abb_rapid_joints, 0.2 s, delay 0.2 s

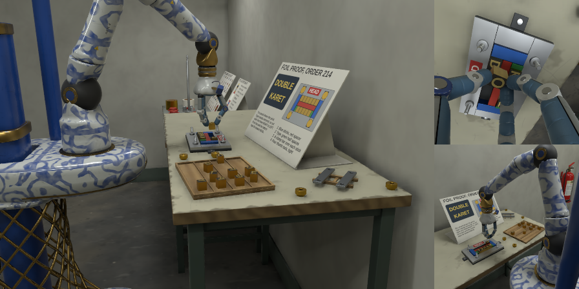R joints 25 19 45 116 -18 52 -140, 436 86 88, -1 -1 -100, -98 20 1, 14, tips 0 -28 145, 7 4 147, -7 4 147. Torso joints 507. Base. Camera 291 -1189 359, 13 96 -26, 99 -14 -2
MoveAbsJ [25.4,19.5,44.8,116.3,-17.6,51.7,-139.6], vmax, fine, tool0;
g_MoveTo 14.2;
Set_thumb [0.0,-28.4,144.8];
Set_index [7.4,4.3,147.2];
Set_middle [-7.2,4.4,146.7];
Set_torso [507.2];
Set_base [0.0,0.0,0.0];

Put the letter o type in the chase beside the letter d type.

MoveAbsJ [22.6,24.1,45.4,115.8,-22.5,49.2,-144.5], vmax, fine, tool0;
g_MoveTo 0.2;
Set_thumb [0.0,-20.9,142.9];
Set_index [5.5,-1.1,145.3];
Set_middle [-5.2,0.3,144.9];
Set_base [-0.1,0.1,0.0];
